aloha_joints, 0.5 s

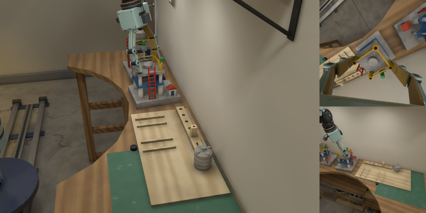R joints 7 32 100 -14 36 42, 854 -143 175, 21 -16 -96, 62 78 0, 143. Torso joints 24. Camera 662 -1455 772, 16 84 -53, 98 -19 -1
[0.117, 0.550, 1.752, -0.239, 0.620, 0.734, 0.81, 0.024]

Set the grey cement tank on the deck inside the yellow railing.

[0.116, 0.548, 1.755, -0.239, 0.620, 0.734, 0.87, 0.024]
